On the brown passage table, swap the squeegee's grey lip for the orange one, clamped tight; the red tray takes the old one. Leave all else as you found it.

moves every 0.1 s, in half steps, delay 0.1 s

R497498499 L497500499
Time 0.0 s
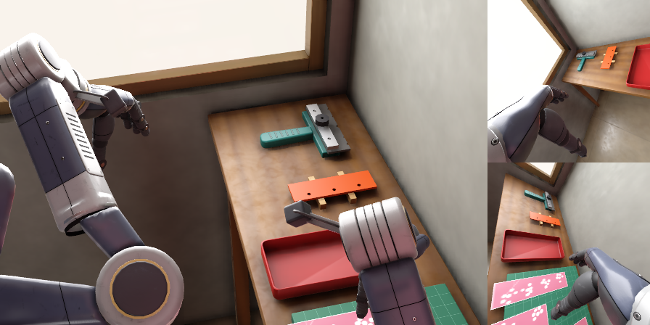C541 R537673382500600500546500589096t515488623i521606624m504606625r487607622l472604602e549667299 L445651428500600500455500411096t515512623i521394624m504394625r487393622l472396602e464638351

R497494499 L497494499
R497480499e501482502 L497480499e501482502
R497464499e501466502 L497464499e499466503
R497452499e502456504 L496452497e499458503
R496454497e500458504 L496454497e499458503
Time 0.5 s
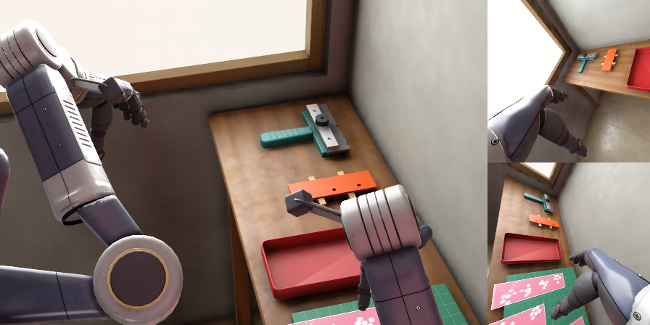C541 R537668382500600500546500589096t515488623i521606624m504606625r487607622l472604602e549663300 L445645428500600500455500411096t515512623i521394624m504394625r487393622l472396602e464634351

R497456499e499460503 L497458499e499460503
R497458499e499460503 L497460499e499460503
R497460499e500460500 L496462500e500462500
R497468499e498464496 L497468499e499466498
R497480499e496476496 L497482499e501478497
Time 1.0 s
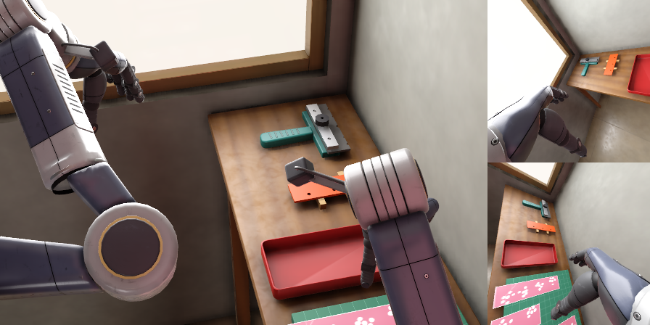C541 R537656382500600500545500589096t515488623i521606624m504606625r487607622l472604602e550651300 L445634428500600500455500411096t515512623i521394624m504394625r487393622l472396602e464622351

hold
hold
hold
hold
hold
hold
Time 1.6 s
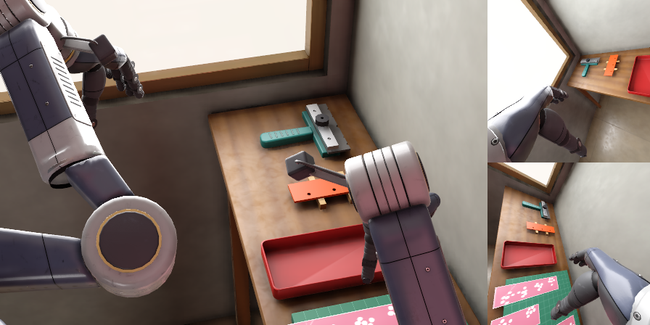C541 R537655382500600500546500589096t515488623i521606624m504606625r487607622l472604602e549648299 L445632428500600500455500411096t515512623i521394624m504394625r487393622l472396602e464619351

Li501500500r500511501l500502501
Li502500500m501500500r500542494l502524507
Li502500500m502500500r502563467l506554496
Lr503550448l507561468
Lr502523457l505538455
Ll501510466
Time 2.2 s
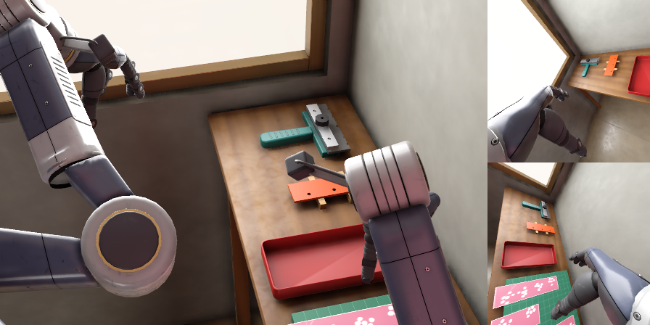C541 R537655382500600500546500589096t515488623i521606624m504606625r487607622l472604602e549648299 L445632428500600500455500411096t515512623i523394624m506394625r490460580l478459586e464619351

Ll500499484
Lr500500498
Lr500499496l501500497
Ri501500500r500489501l500498501
Ri502500500m501500500r500458494l502476507 Lr500500498
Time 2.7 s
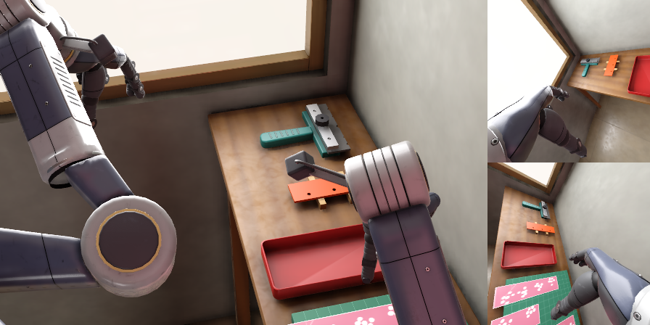C541 R537655382500600500546500589096t515488623i521606624m504606625r487606622l472604602e549648299 L445632428500600500455500411096t515512623i523394624m506394625r490460568l479461560e464619351

Ri502500500m502500500r502437467l506446496 Lr500500499
Rm502500500r503450448l507439468
Rl505462455
Rl501489465
Rl500500486
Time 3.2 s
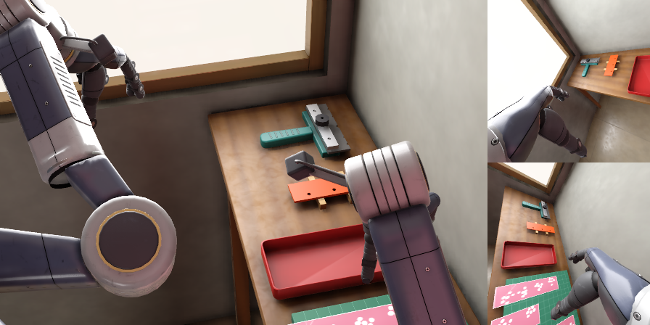C541 R537655382500600500546500589096t515488623i523606624m506606625r490540572l479537570e549648299 L445632428500600500455500411096t515512623i523394624m506394625r490460566l479461560e464619351

Rr500501495l501500495
Rl501501497
Rl500501497 L494500501503500501500
Rr500500499l500501499 L492500506505502502500e497514508
L491502509508504503500e496526511
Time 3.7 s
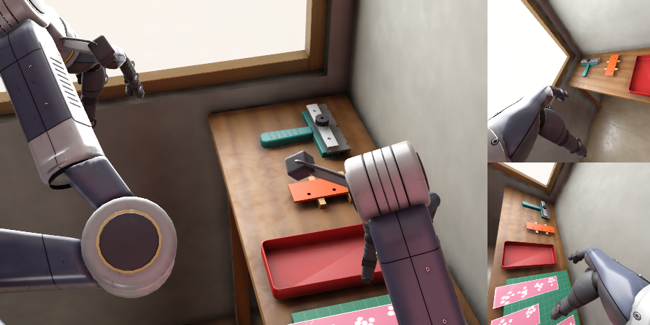C541 R537655382500600500546500589096t515488623i523606624m506606625r490541566l479539560e549648299 L444632429499600501455501411096t515512623i523394624m506394625r490460566l479461560e464620351

L487504513512504505500e495532512
L484504517513506509500e492540515
L483506520517508512500e487548518
L481508521520510512500e481556521
L480508523522512513500e476562523
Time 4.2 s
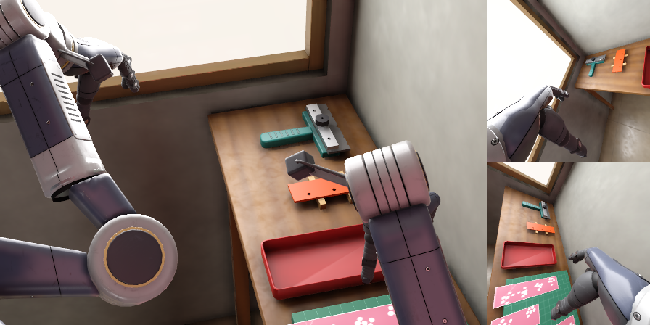C541 R537655382500600500546500589096t515488623i523606624m506606625r490541566l479539560e549648299 L441634434492599515449508414096t515512623i523394624m506394625r490460566l479461560e461629354

L480510523524514517500e471568522
L481512521523518520500e465572520
L482516518524520521500e456576520
L483518515523524524500e450580516
L488522511522526527500e442578514
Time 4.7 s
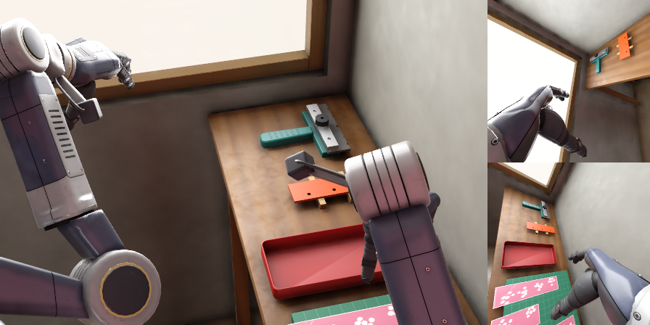C541 R537655382500600500545500589096t515488623i523606624m506606625r490541566l479539560e549648299 L436637441478590539433516427096t515512623i523394624m506394625r490460566l479461560e452648360

L492528506522530527500e434578507
L496536500521534528500e427576501
L498542492516536528500e421572495
L501548484514538527500e418566488
L503554476511540526500e416560480
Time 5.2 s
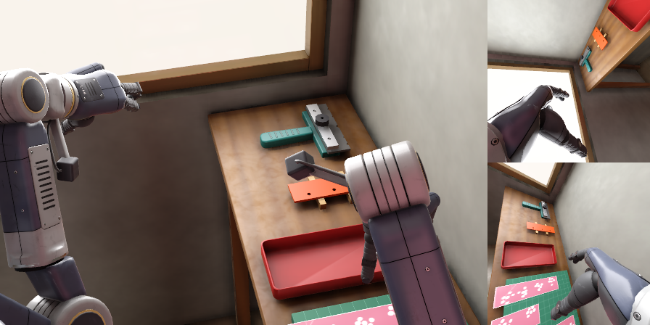C541 R537655382500600500546500589096t515488623i523606624m506606625r490541566l479539560e549648299 L435646442473573563411506455096t515512623i523394624m506394625r490460566l479461560e433670361

L506560468508540525500e417554473
L509562460505542522500e417546468
L509566451501542520500e418536463
L507568443497542517500e421530455
L507566434494542514500e426522452
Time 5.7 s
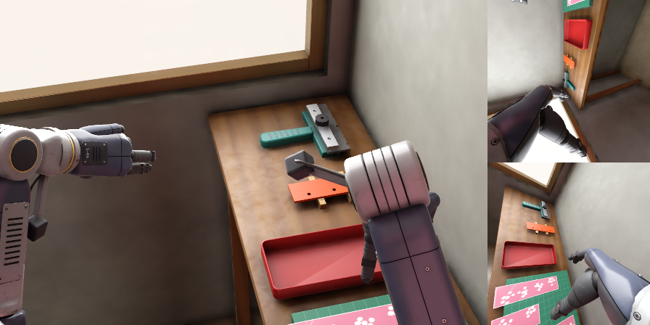C541 R537655382500600500546500589096t515488623i523606624m506606625r490541566l479539560e549648299 L438663432485564576401486493096t515512623i523394624m506394625r490460566l479461560e410684353

L507562429492540511500e432516449
L508558427492536506500e438510448
L507550425490534503500e445506449
L505544426487532502500
L504536428488528499500
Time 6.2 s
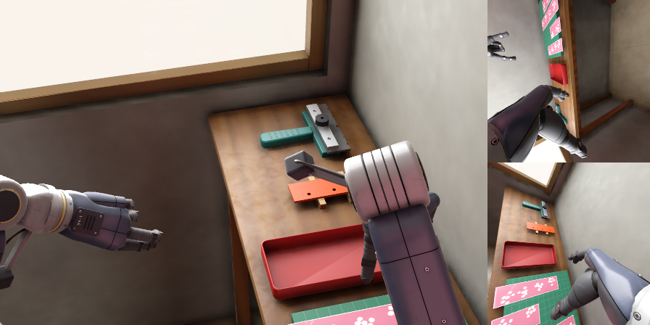C541 R537655382500600500546500589096t515488623i523606624m506606625r490541566l479539560e549648299 L441678414505568573406479526096t515512623i523394624m506394625r490460566l479461560e390688338

L504530433489524496500
L503522440489520496500
L502516447491516496500
L502512456491514496500e486492471
L501508466494510496500e495494478
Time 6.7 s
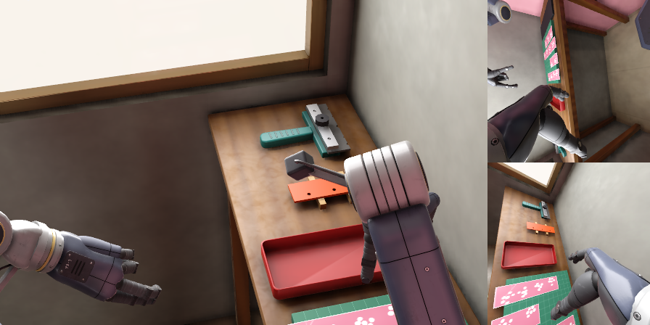C541 R537655382500600500545500589096t515488623i523606624m506606625r490541566l479539560e549648299 L444687395523575562414485550096t515512623i523394624m506394625r490460566l479461560e380687326

L500504478496506497500
L501502488
L500500496
hold
hold
hold
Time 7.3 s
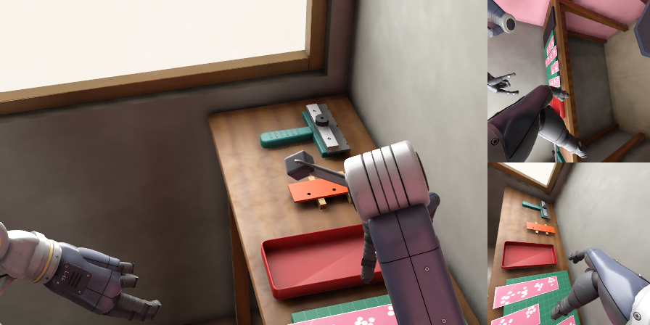C541 R537655382500600500546500589096t515488623i523606624m506606625r490541566l479539560e549648299 L444688391527576560416488553096t515512623i523394624m506394625r490460566l479461560e378686322

hold
L497498499
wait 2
L497500499
R497498499
R496498504502500499500
R491494513504500498500e495506516
R486492521504500500500e489510528
R480490528507500501500e487512531
R475488535509502500500e482514540
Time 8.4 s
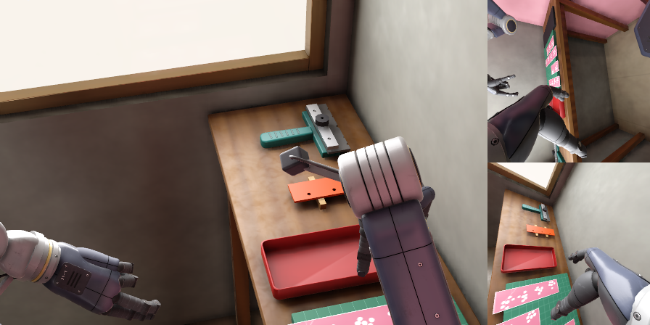C541 R535654385500600502545498589096t515488623i523606624m506606625r490541566l479539560e548649303 L444688391527576560416488553096t515512623i523394624m506394625r490460566l479461560e378686322

R470488542509502500500e476518550
R464488545510502502500e470520556
R457490548510502502500e464522557
R453492549511504504500e456524558
R446494548511504504500e447526558
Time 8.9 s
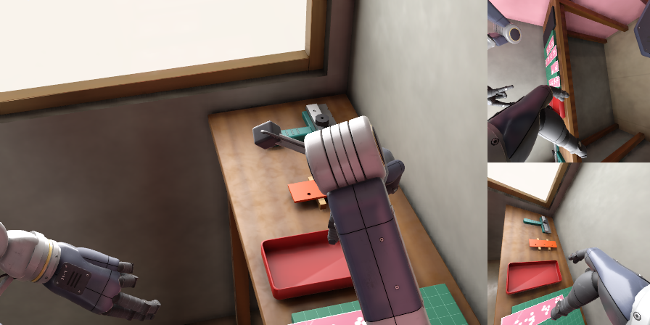C541 R527651398499599511547491588096t515488623i523606624m506606625r490541566l479539560e541654317 L444688391526576560416488553096t515512623i523394624m506394625r490460566l479461560e378685322

R440498546509504504500e439528558
R435504544507506505500e434528556
R430510540504506507500e429528550
R428516534502506508500e422528542
R426524526501508506500e418528533
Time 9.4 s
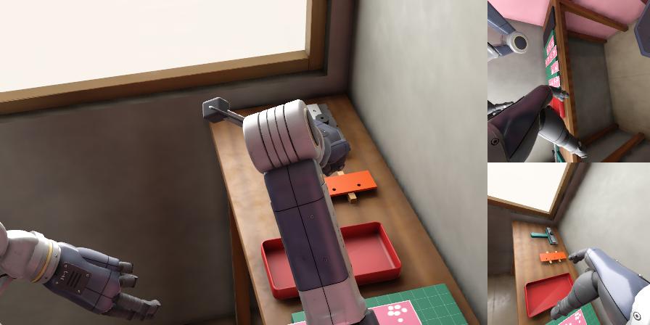C541 R510651411494598518552488585096t515488623i523606624m506606625r490541566l479539560e524661332 L444688391526576560416488553096t515512623i523394624m506394625r490460566l479461560e378686322

R424530518497508504500e416528525
R423534512495506503500e417526517
R424538505495506503500e420524509
R428542499494506501500e424524500
R431544492491506500500e428522494
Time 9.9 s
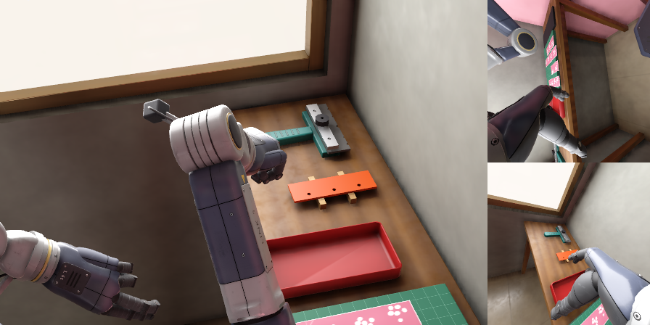C541 R489660417490598515558494581096t515488623i523606624m506606625r490541566l479539560e501669339 L444688391527576560416488553096t515512623i523394624m506394625r490460566l479461560e378685322

R436546485490506498500e434518489
R441544481491506496500e441518485
R447540480492504493500e446516482
R453536479492502493500e454512481
R461534477492502493500e463510480
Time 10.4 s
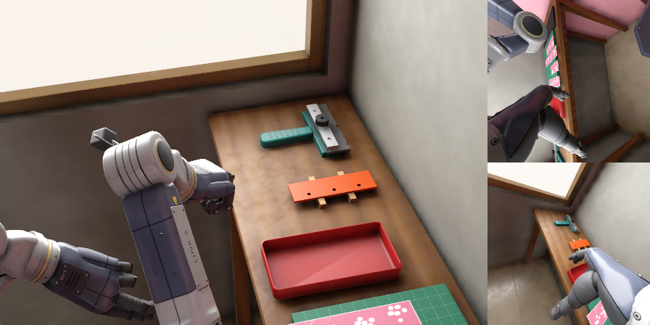C541 R472673413494600507562499578096t515488623i523606624m506606625r490541566l479539560e483674335 L444688391527576560416488553096t515512623i523394624m506394625r490460566l479461560e378686322

R469528478493502495500e469510482
R474524480496502496500e475508486
R480518483496502496500e483506488
R487512488e487502493
R494506492499500498500
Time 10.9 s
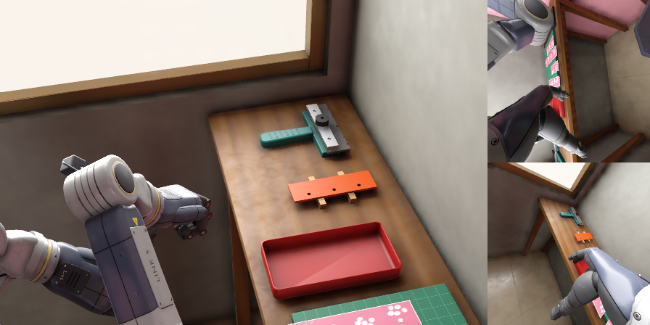C541 R464681407499600500564500577096t515488623i523606624m506606625r490541566l479539560e475677331 L444688391527576560416488553096t515512623i523394624m506394625r490460566l479461560e378686322

hold
hold
hold
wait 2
R501496497
hold
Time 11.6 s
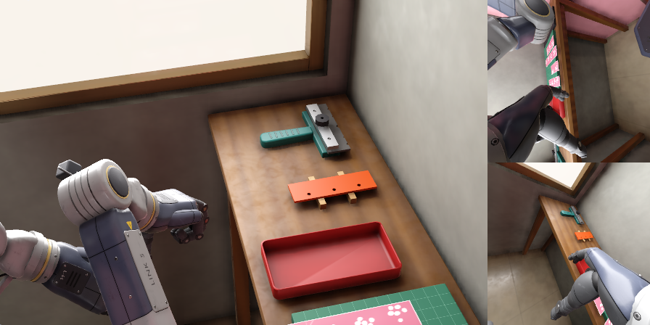C541 R463681407500600500564500577096t515488623i523606624m506606625r490541566l479539560e474677330 L444688391527576560416488553096t515512623i523394624m506394625r490460566l479461560e378685322

hold
hold
B501501499
B505505495
B510511490
B515516485
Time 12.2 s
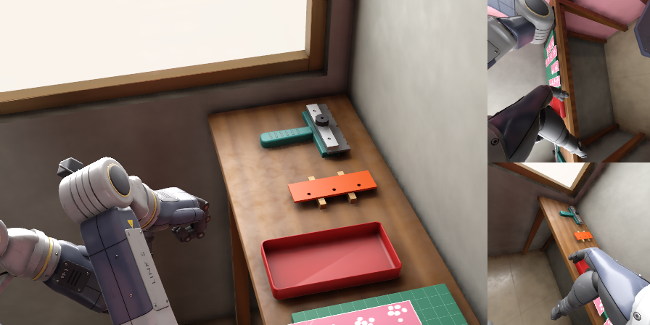C541 R463681408500600500564500577096t515488623i523606624m506606625r490541566l479539560e474677331 L444687392527576560417487554096t515512623i523394624m506394625r490460566l479461560e378685324

B520521480
L498500501 B525526475
B530531470
B534535466
B537538463
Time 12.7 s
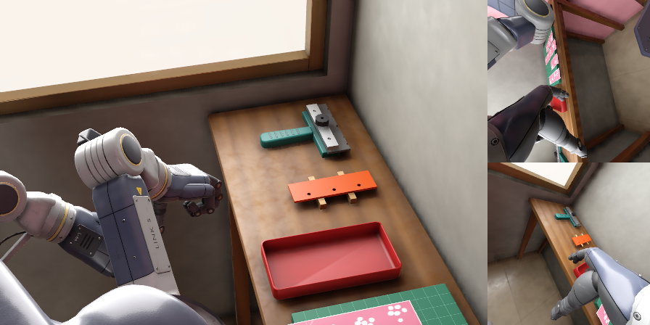C541 R468681423500600500571500570096t515488623i523606624m506606625r490541566l479539560e471677344 L447687409533576557422488562096t515512623i523394624m506394625r490460566l479461560e375685345

B540541460
B544544457
B546547455
B547548453
B549549452
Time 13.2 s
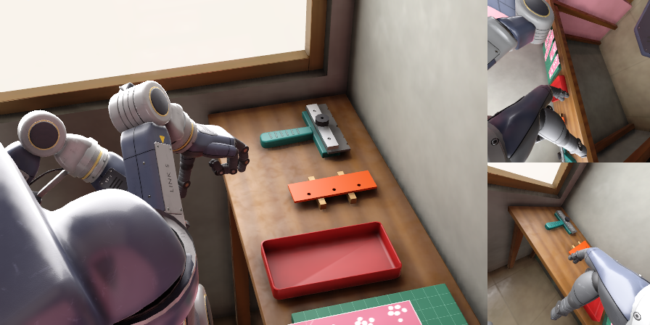C541 R478681447500600500582500558096t515488623i523606624m506606625r490541566l479539560e469677368 L455688437541576550433488574096t515512623i523394624m506394625r490460566l479461560e374685384

B549549452
B549549452
B548548452
B547547454
B545546456
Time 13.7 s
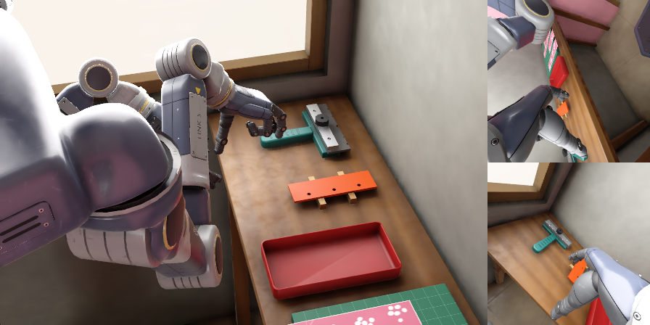C541 R495681473500600500591500541096t515488623i523606624m506606625r490541566l479539560e471677396 L471688467550576542448488585096t515512623i523394624m506394625r490460566l479461560e381685430

B543544458
B540540460
B536536464
R499498494 B532533468
B528529472
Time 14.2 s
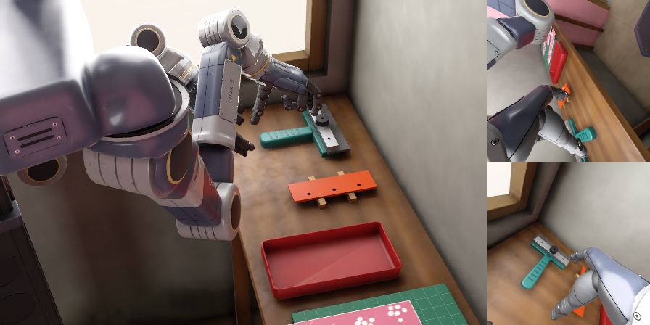C541 R512681491500600500596500527096t515488623i523606624m506606625r490541566l479539560e477677419 L488688489556576533462488592096t515512623i523394624m506394625r490460566l479461560e394685467

B523524477
B518519482
L498498496500500500500 B513515486
B508509491
hold
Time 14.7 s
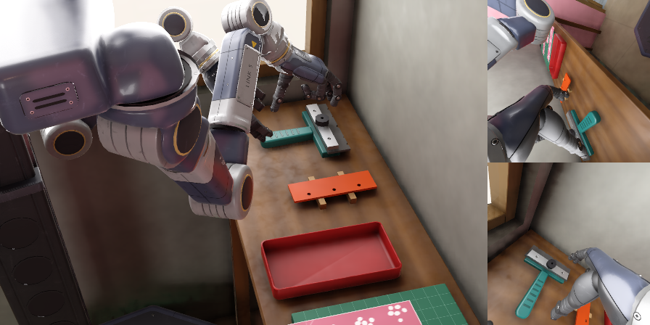C541 R521681498500600500598500520096t515488623i523606624m506606625r490541566l479539560e481677431 L496688498558576529469488594096t515512623i523394624m506394625r490460566l479461560e402685486

hold
hold
R504502503500510500500t500508501i500489501m500492500 L497508499t500492501i500511501m500508500
R507506510500522500500t500512501i500485501m500488500 L499518503t500488501i501515501m500512500
R512510514500534500500t500512501i501487500m500488500 L499522503t500488501i501513500m500512500
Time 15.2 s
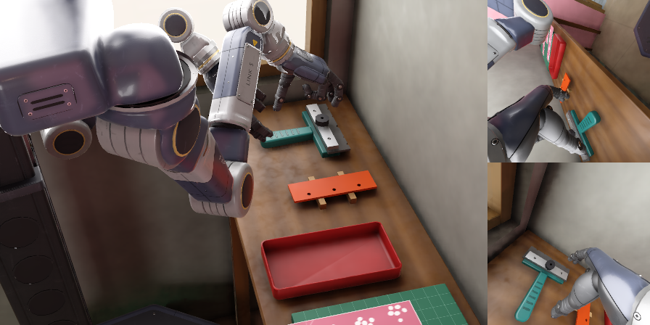C541 R522681499500600500599500514093t515492624i523598626m506602625r490541566l479539560e482676433 L497689498558576529469488594092t515508624i523402626m506398625r490460566l479461560e402685487

R514512515500544500500t500512500i501489500m500488500 L496522500t500488500i500511500m500512500
R517514516500550500500t500513500i500488500m500488500 L495520498t500488500i500505500m500512500
R518514518502554499500t500512500i500489500m500488500 L496518497t500495500i500505500m500505500
R518514518502554499500t500505500i500495500m500494500 L499510498500502500500t500495500i500503500m500505500
R518514518500554500500t500504500i500497500m500495500 Lt500490500i500506500m500505500r500499499l500500499
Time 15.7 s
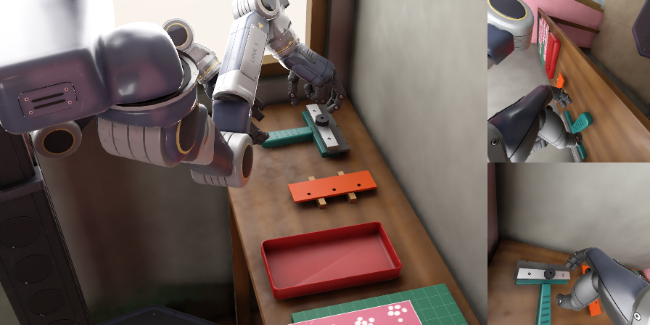C541 R527686504500600500595500469054t515512624i524579625m506582625r490541566l479539560e482669443 L496695499558576529469488594062t515492624i524415625m506414625r490460566l479461560e398684485

R518514518500552500500t500503500i500499500m500496500 Lt500498500i500501500m500502500
R517512516499546498500t500504500 Lt500490499i500505500m500506499r500500499
R512510510500536500500t500508499i500495499m500496499r500500499l500500499 Lt500504500i500498500m500499500r500500501
R507506505502524499500t500501500i500499500m500499500r500499500 Lr500500501
R503502501502512499500i500501500 Lt500506500i500497500
